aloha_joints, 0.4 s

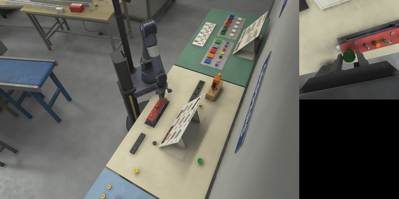R joints 90 18 129 0 34 -38, 61 -241 118, 0 1 -100, -79 -61 -1, 43. Torso joints 577. Base. Camera -299 -1101 1356, 17 57 -81, 92 -39 -9
[1.568, 0.306, 2.250, 0.003, 0.591, -0.656, 0.39, 0.577, 0.000, 0.000, 0.000]

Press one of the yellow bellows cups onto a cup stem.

[1.551, 0.223, 2.228, 0.003, 0.696, -0.638, 0.39, 0.577, 0.000, 0.000, 0.000]
